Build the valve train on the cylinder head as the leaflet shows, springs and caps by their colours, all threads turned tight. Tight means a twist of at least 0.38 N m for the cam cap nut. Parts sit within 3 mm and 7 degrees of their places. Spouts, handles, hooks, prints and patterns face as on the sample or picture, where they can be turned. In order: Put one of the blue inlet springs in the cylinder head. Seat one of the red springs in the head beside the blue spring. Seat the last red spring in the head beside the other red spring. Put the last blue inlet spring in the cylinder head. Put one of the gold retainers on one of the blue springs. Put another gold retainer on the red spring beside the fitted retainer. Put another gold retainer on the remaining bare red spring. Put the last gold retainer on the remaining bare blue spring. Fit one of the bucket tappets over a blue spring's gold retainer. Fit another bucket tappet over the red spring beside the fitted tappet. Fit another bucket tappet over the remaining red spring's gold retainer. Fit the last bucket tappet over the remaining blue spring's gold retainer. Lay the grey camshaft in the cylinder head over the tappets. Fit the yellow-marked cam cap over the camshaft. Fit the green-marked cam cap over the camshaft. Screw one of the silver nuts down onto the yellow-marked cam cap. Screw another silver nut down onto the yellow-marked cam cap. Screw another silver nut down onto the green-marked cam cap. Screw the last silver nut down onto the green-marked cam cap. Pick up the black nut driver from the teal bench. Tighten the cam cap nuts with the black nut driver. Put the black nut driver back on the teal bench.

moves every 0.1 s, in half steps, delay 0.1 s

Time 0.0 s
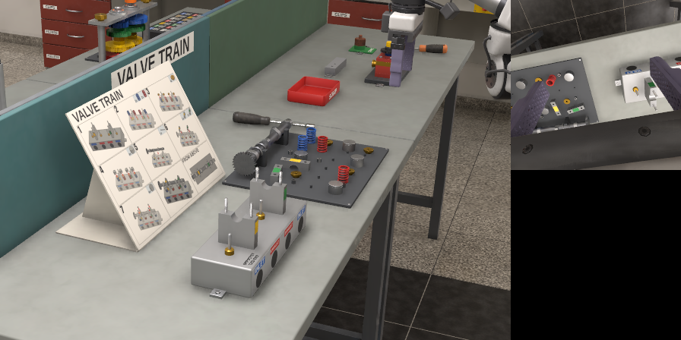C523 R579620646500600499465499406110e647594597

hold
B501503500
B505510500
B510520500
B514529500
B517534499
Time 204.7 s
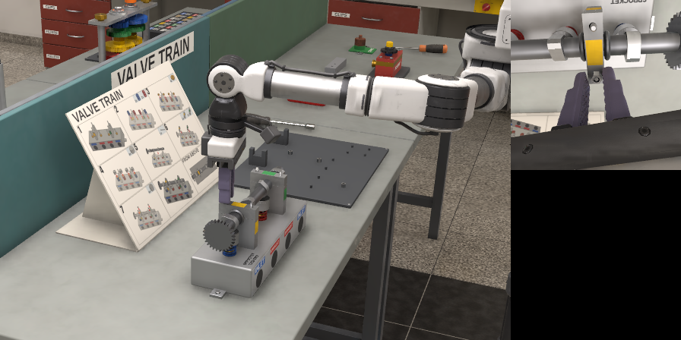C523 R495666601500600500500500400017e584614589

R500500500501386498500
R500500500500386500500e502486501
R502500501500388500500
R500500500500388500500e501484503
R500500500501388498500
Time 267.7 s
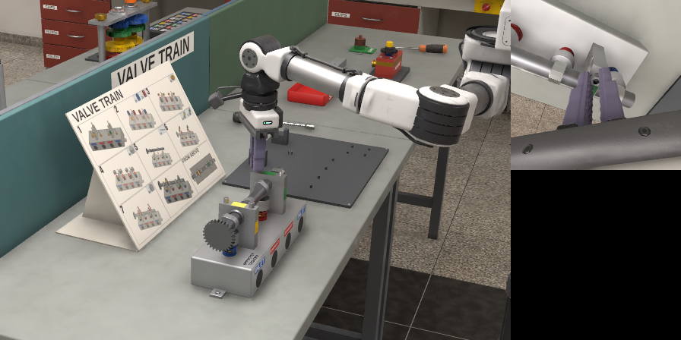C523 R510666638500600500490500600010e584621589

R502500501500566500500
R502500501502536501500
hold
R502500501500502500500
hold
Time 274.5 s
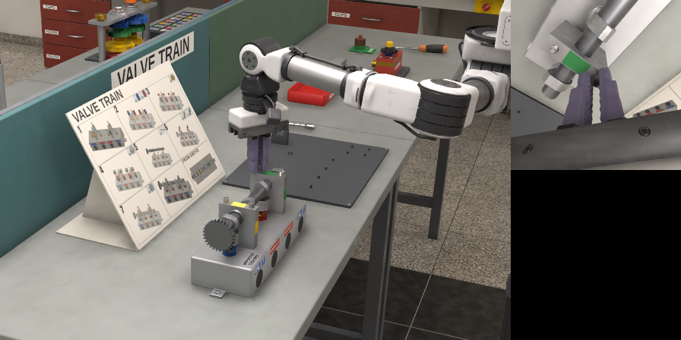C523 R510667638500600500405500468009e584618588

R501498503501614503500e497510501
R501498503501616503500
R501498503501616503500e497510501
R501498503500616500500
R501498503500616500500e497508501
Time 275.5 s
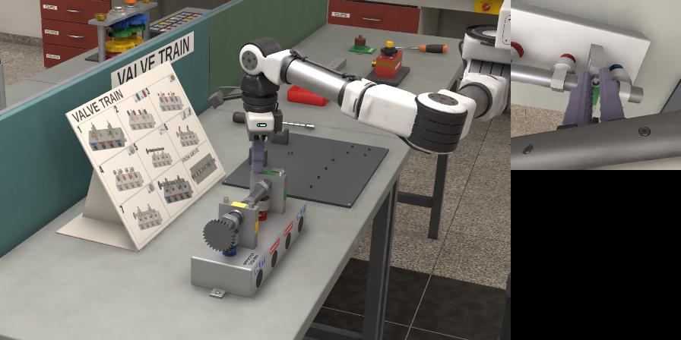C523 R510667638500600500502500600009e584623588

R501498503500538500500
hold
hold
R501498503501502498510
R501498503501502498507
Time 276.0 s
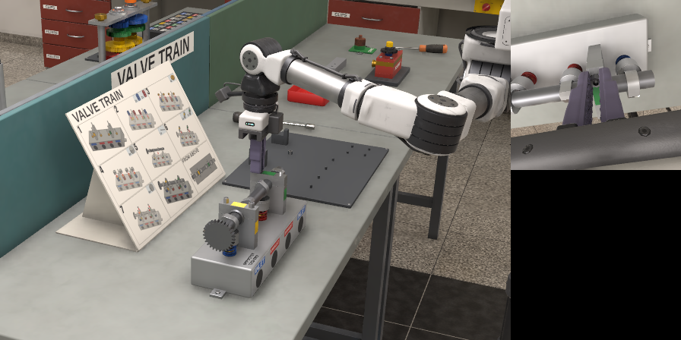C523 R510667638500600499533501594010e584624588

hold
R500498500
R500500500500496500500
R500500500500476500500
R500500500500452500500
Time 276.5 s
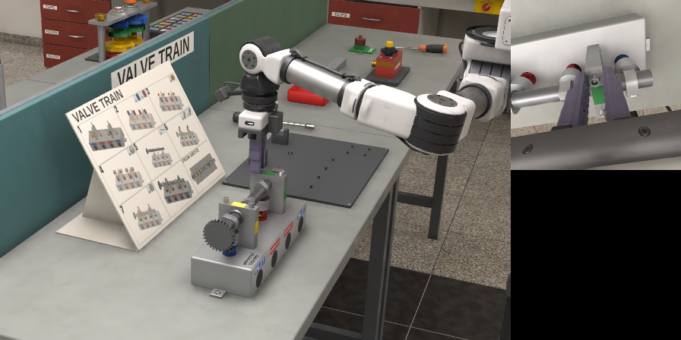C523 R510667638500600500531500595017e583624589

R500500500500424500500e503490499
R500500500500402500500
R501500498500390500500
R500500500500388500500e503488499
R500500500501388498500
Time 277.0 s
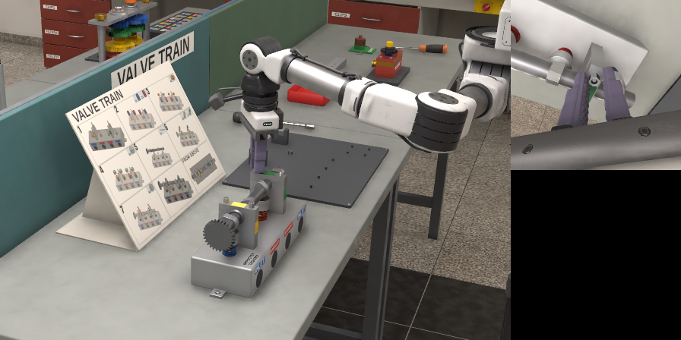C523 R510667638500600500465500594017e584623588

R500500500501386498500e503486499
R500500500501386498500
R500500500498388499500e503488499
R500500500498388499500e502484501
R500500500501386498500
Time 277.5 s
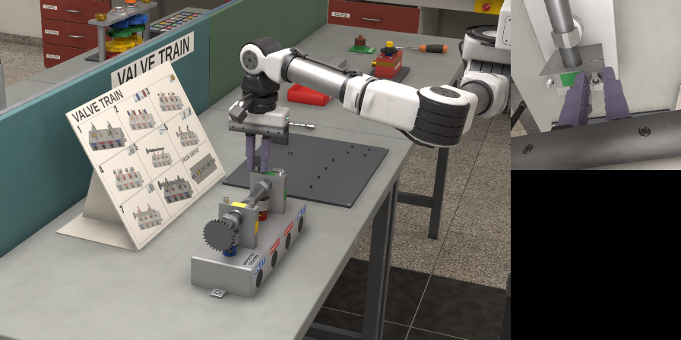C523 R510667638500600500402500520017e584620588

R501500498501386498500e502486501
R500500500501388498500
R500500500498388499500e501480503
R500500500498386499500
R500500500500386500500e503478502
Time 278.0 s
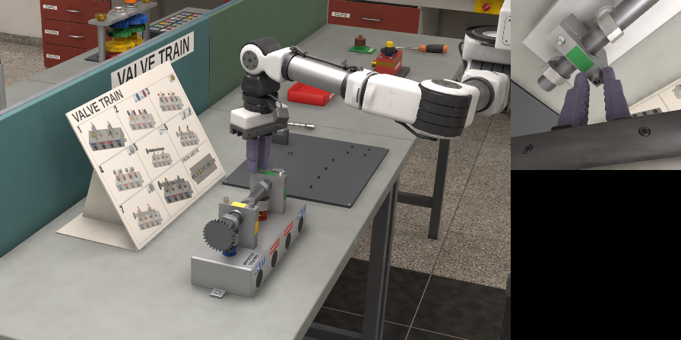C523 R510667638500600500431500428017e585616589

R500500500501388498500
R501500498501388498500e503480502
R500500500501388498500
R500500500500386500500e502478504
R500500500500386500500
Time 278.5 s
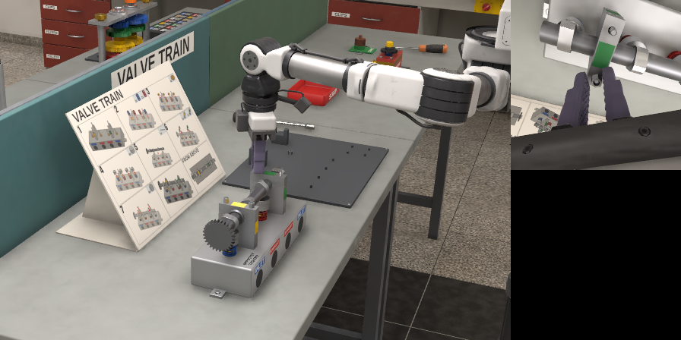C523 R510667638500600500524500403017e586611589

R500500500500388500500e501476506
R500500500501388498500
R500500500501388498500e500474507
R500500500501390498500
R500500500498408499500
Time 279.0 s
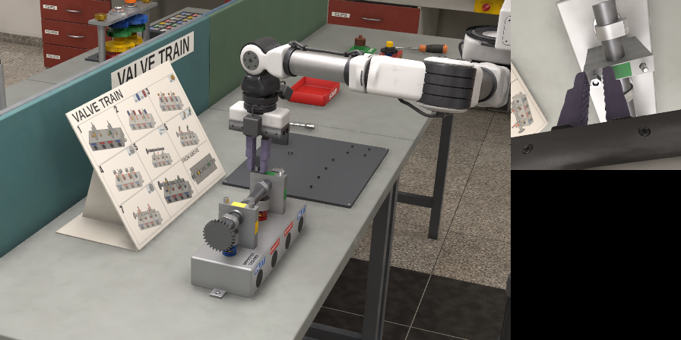C523 R510667638500600500595500468017e586605590

R500500500500434500500e501484506
R500500500500464500500
hold
hold
R500500500500500500484
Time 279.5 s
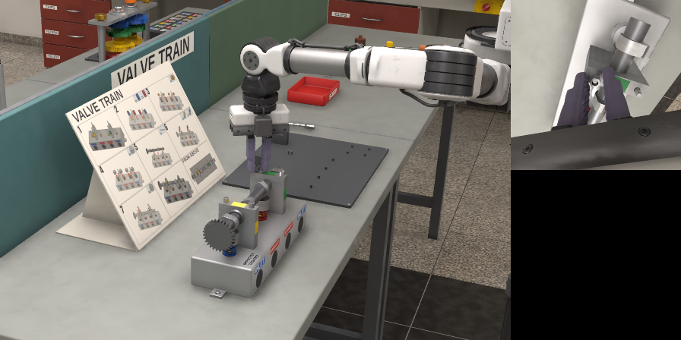C523 R510667638500600500598500519017e586602591

hold
hold
hold
hold
hold
R502500501500504500500
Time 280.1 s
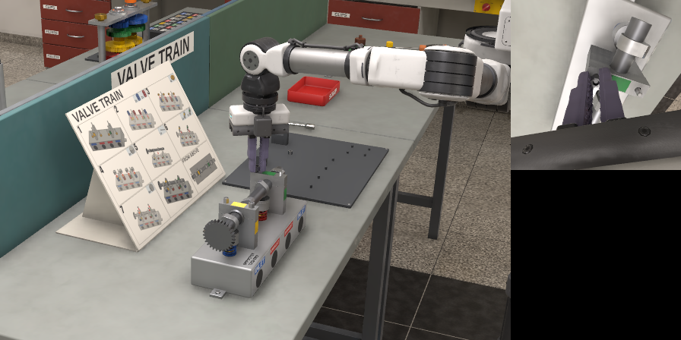C523 R510667638500600500598500519010e586602591

R502500501500524500500
R502500501500548500500
R502500501500578500500e499518494
R502500501500600500500
R502500501500610500500e500522493
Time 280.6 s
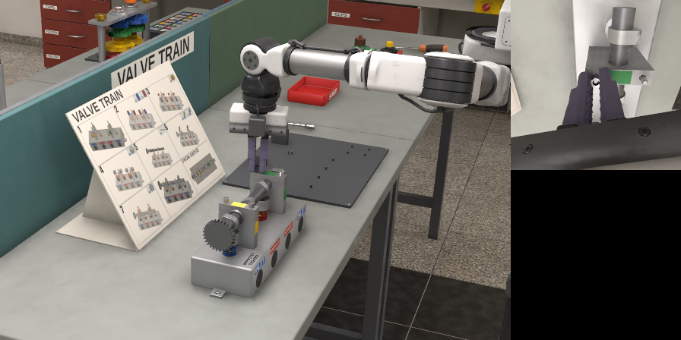C523 R510667638500600500598500478009e586604591

R502498501500614500500
R502498501502614501500e498520496
R500498500502614501500
R500498500500614500500e498520496
R499498502499614502500
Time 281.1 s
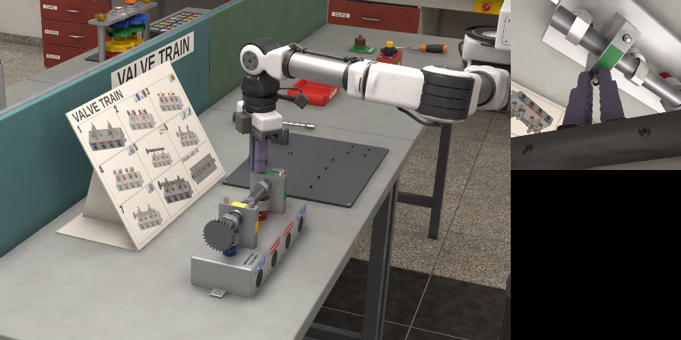C523 R510667638500600500534500406009e586610589

R501498503501614503500e499516497
R501498503502612501500
R499498502502612501500e499518497
R501498503502614501500
R501498503502614501500e498514499
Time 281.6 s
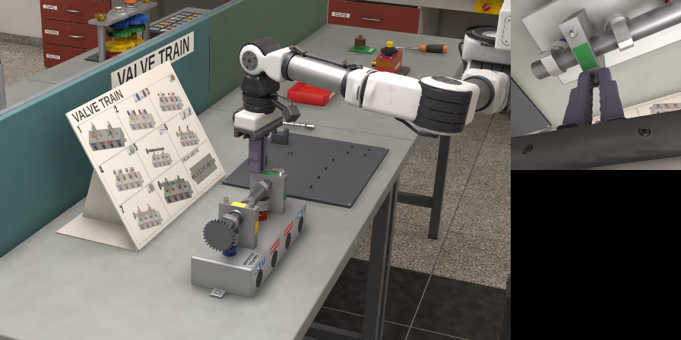C523 R510667638500600500439500421009e585615589

R501498503502614501500
R501498503502614501500e498514499
R501498503502612501500
R501498503499612502500e497508501
R501498503501614503500
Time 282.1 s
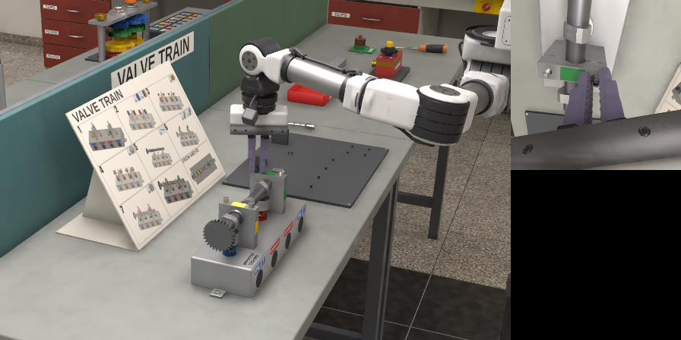C523 R510667638500600500400500510009e584619588

R501498503502614501500e497510501
R501498503502614501500
R501498503500614500500e497508501
R501498503500614500500
R501498503502612501500e500504500
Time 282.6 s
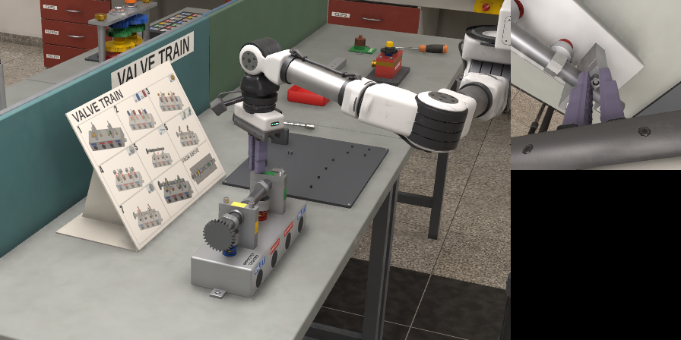C523 R510667638500600499456501590009e584622588

R501498503502608501500
R501496503502590501500
R501496503500568500500
R502496501500538500500e500498500
R502496501502514501500
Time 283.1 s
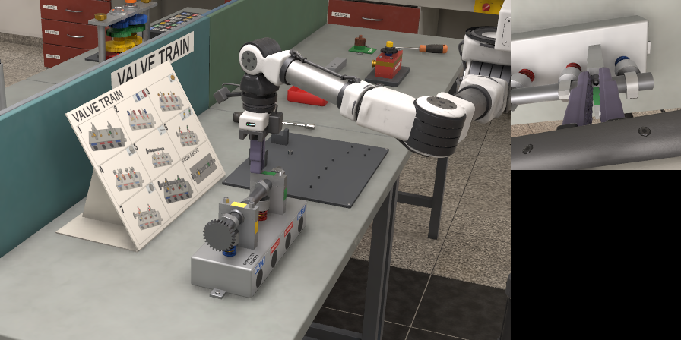C523 R510667638500600499534500594009e583624589

hold
hold
R502496501500500500510
R502496501500500500507
hold
hold
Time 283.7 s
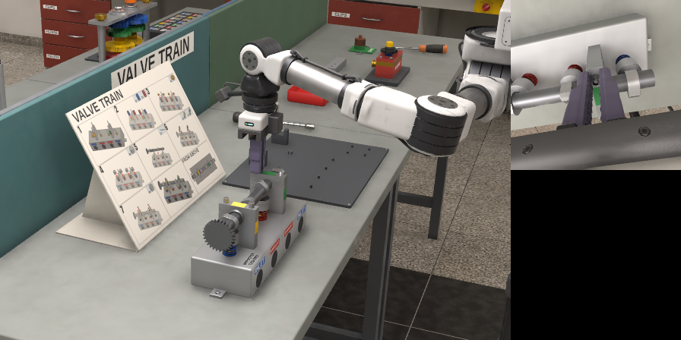C523 R510667638500600500535500594017e584624588

hold
hold
R500502500500488500500
R500502500500466500500
R500500500500438500500e500496500
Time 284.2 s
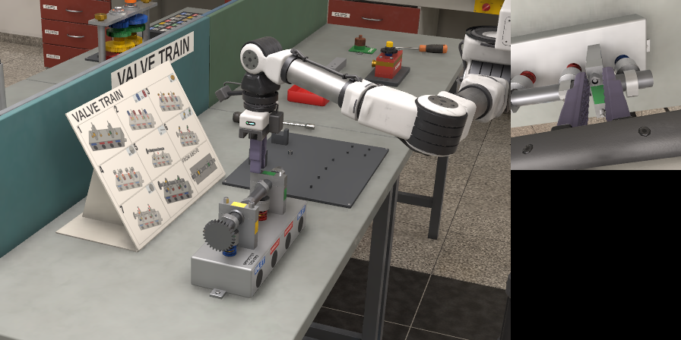C523 R510667638500600500529500596016e584624588

R500500500501410498500e499488502
R500500500501394498500
R500500500501388498500e499490502
R500498500498388499500
R500500500498386499500e499486502
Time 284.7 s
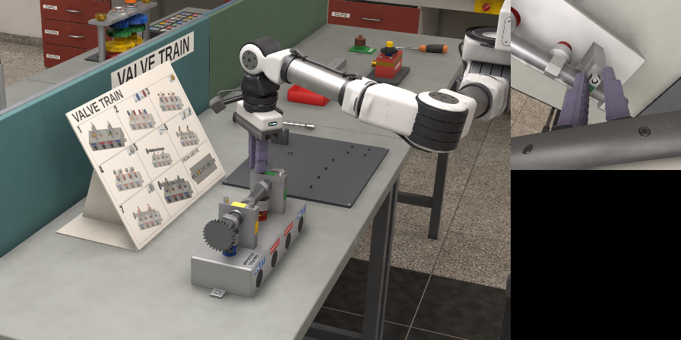C523 R510667638500600500447500585016e584622588

R500502500500386500500
R500500500500388500500e503488499
R500500500501388498500
R500498500501386498500e502484501
R500500500501386498500
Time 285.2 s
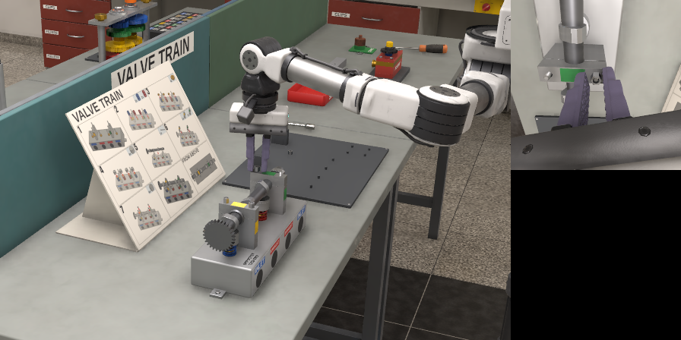C523 R510667638500600500400500501016e584620588

R500500500498388499500e502484501
R500500500498388499500e502484501
R500500500500388500500e504480500
R500500500501386498500
R501500498501386498500e504482500
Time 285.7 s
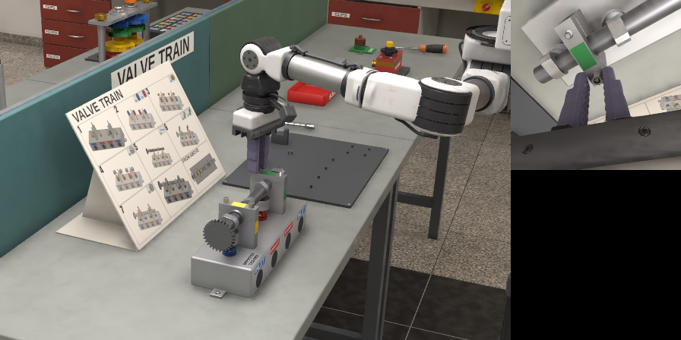C523 R510667638500600500446500416016e585615589

R500500500501388498500
R500500500500388500500e503480502
R500500500500386500500
R500500500499386497500e502476504
R500500500501388498500
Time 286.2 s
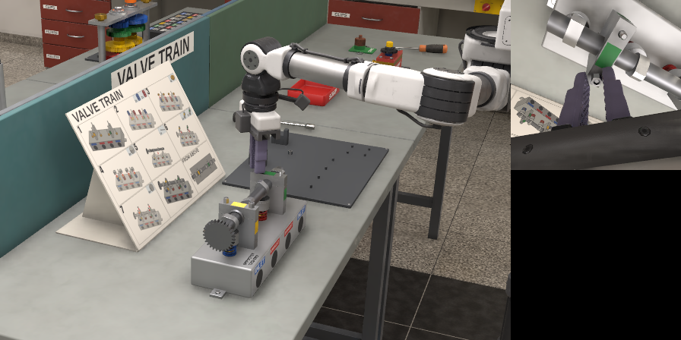C523 R510667638499600500542500409016e586611589

R500500500500388500500e501476506
R501500498500388500500
R500500500501386498500e503474507
R500500500501398498500
R500500500501420498500
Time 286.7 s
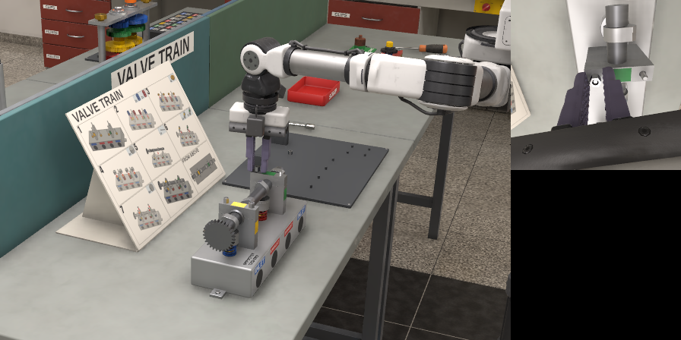C523 R510667638500600500600500495016e586604591

R500500500500450500500
R500500500500478500500
hold
R500500500500500500500
R500500500500500500484
hold
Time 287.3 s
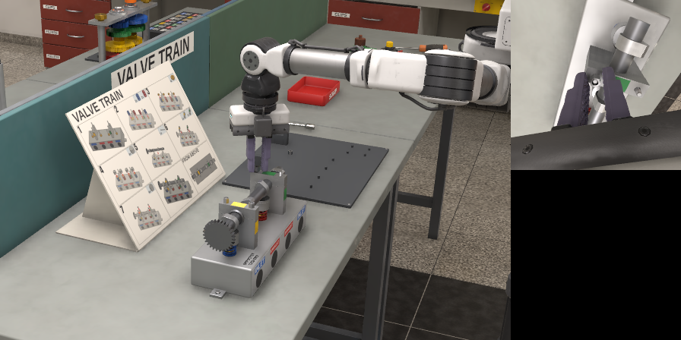C523 R510667638500600500598500517016e586603591

hold
hold
hold
hold
R502500501500512500500
R502500501500534500500e501502498
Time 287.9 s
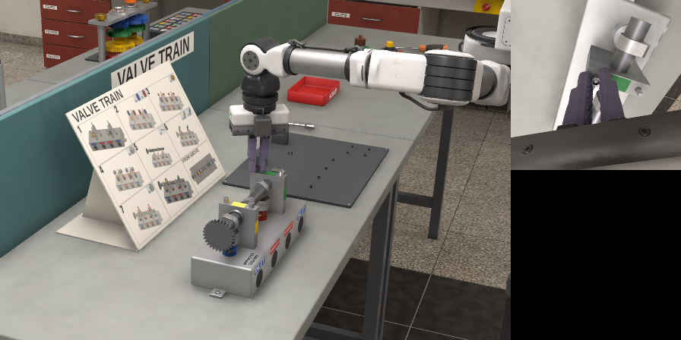C523 R510667638500600500598500517010e586603591

R502500501500562500500
R502500501500590500500e498516496
R502500501500606500500
R502500501499612502500e499522494
R500500500499614502500
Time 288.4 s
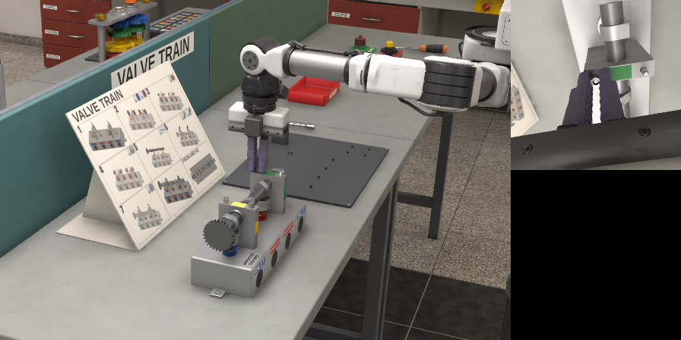C523 R510667638500600500587500450010e586608590

R500498500500614500500e498520496
R500498500500614500500
R499498502502612501500e497518498
R499498502502612501500
R499498502501612503500e499516497
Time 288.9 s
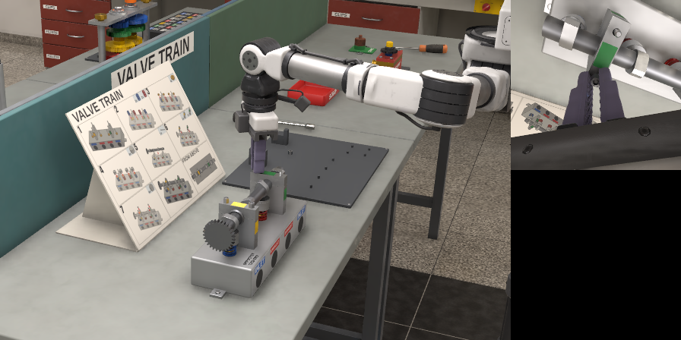C523 R510667638500600500504500400010e585613589

R499498502501612503500
R499498502501612503500e498514499
R501498503502614501500
R501498503502614501500e498512499
R501498503502612501500
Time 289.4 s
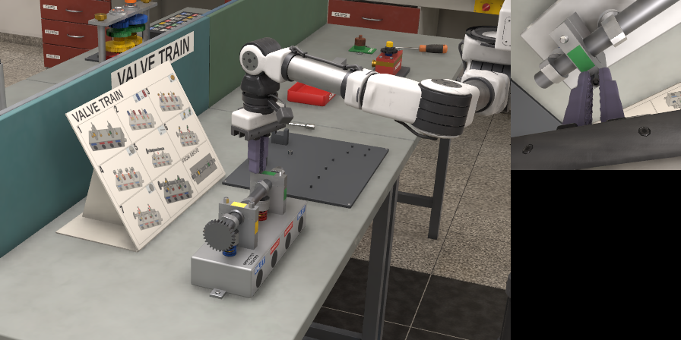C523 R510667638500600500418500443010e585618588

R501498503501612503500e497508501
R501498503501614503500
R501498503500614500500
R501498503500612500500e497510501
R501498503502612501500
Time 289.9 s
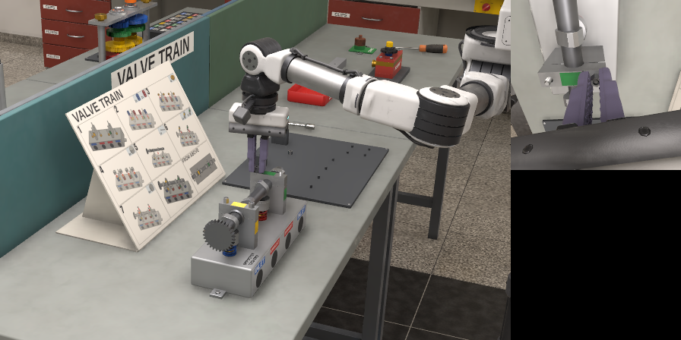C523 R510667638500600500404500529010e584621588

R501498503502614501500e501510498
R501498503502614501500
R501498503502612501500e500504500
R501498503502612501500
R501498503499600502500
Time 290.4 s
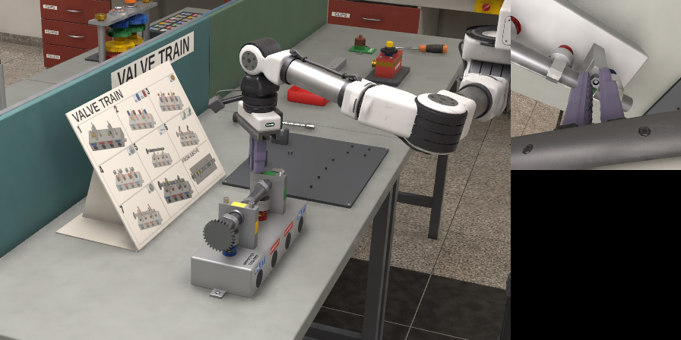C523 R510667638500600500473500596010e584623588

R501498503499580502500e501506498
R501498503502552501500
hold
R502498501500506500500
hold
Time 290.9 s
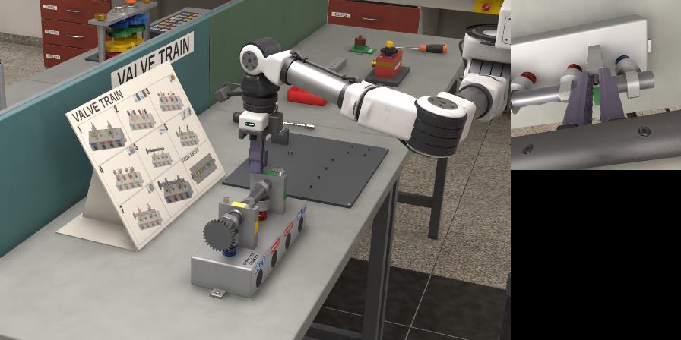C523 R510667638500600500533500595010e584624588

hold
R502498501500500500510
R502498501501500498507
hold
R502498501500498500500
hold
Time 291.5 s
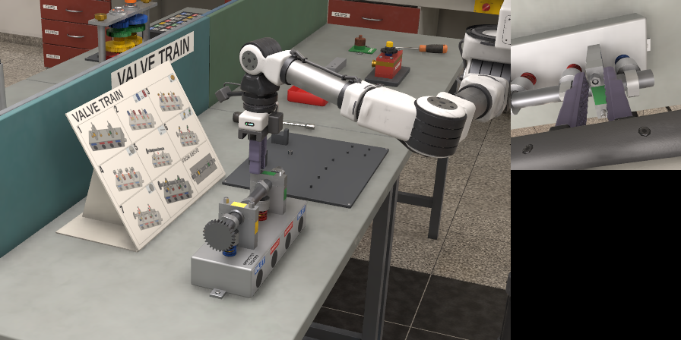C523 R510667638500600500533500594020e583624588

hold
R500500500500488500500
R500500500500466500500
R500500500500438500500e499490502
R500500500501412498500
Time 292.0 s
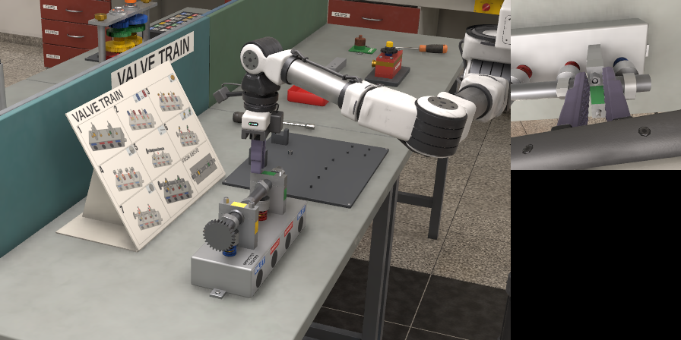C523 R510667638500600500518500598017e584624588

R500498500501394498500e499488502
R500498500501388498500
R500500500500388500500e503486499
R500502500500388500500
R500500500498386499500e503486499
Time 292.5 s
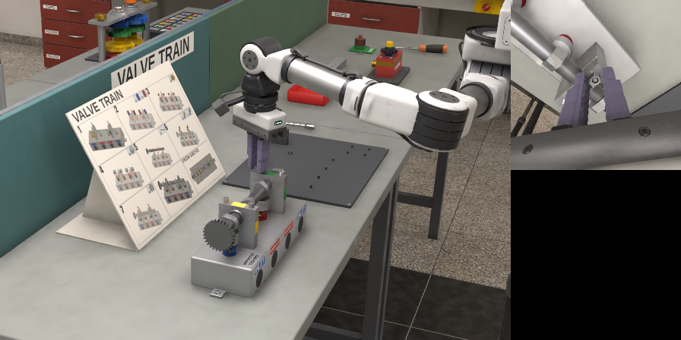C523 R510667638500600500431500572017e584622588

R500500500499386497500
R500500500501386498500e502484501
R500500500501388498500
R500500500500388500500
R500500500500388500500e502484501
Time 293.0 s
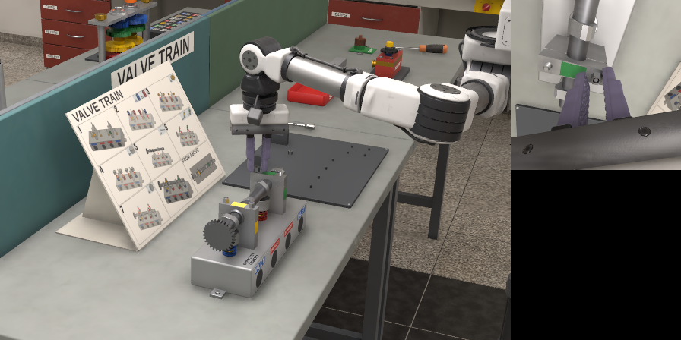C523 R510667638500600500405500470017e584619588

R500500500501386498500
R500500500501386498500e501480503
R500500500501388498500
R500500500498388499500
R500500500498386499500e501482503
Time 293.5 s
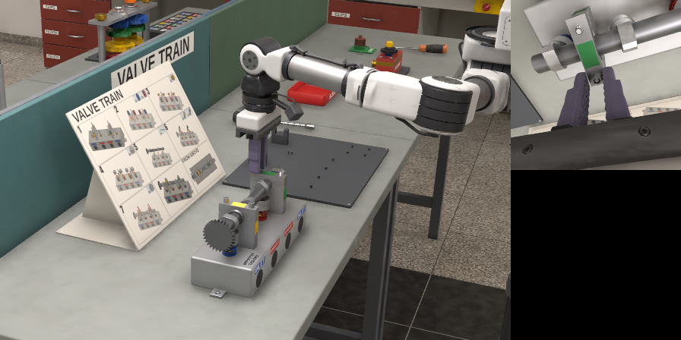C523 R510667638500600500465500406017e585615589

R500500500501386498500
R501500498501388498500e503480502
R501500498501388498500
R500500500500388500500e505474503
R500500500500386500500
